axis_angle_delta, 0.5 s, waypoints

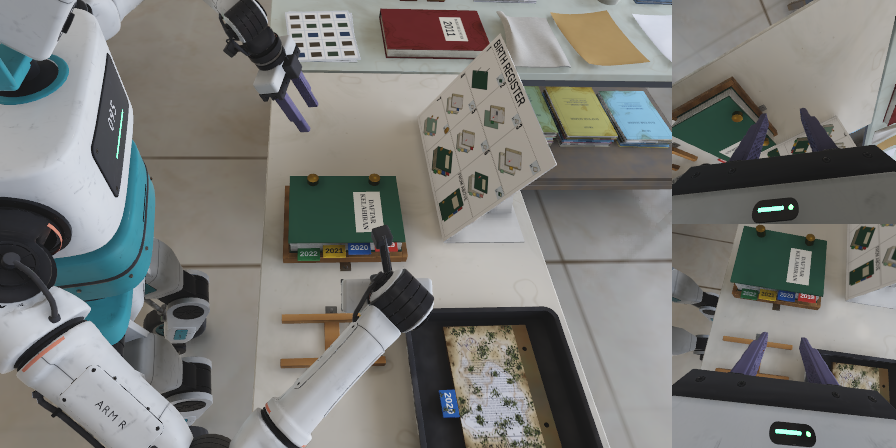R 509 -179 924, 7 50 -87, 99 -14 0, 60. L 457 256 955, 43 1 -90, 39 90 20, 60. Base. Camera 346 -534 1656, 14 56 -81, 98 -18 5

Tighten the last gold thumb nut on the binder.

done
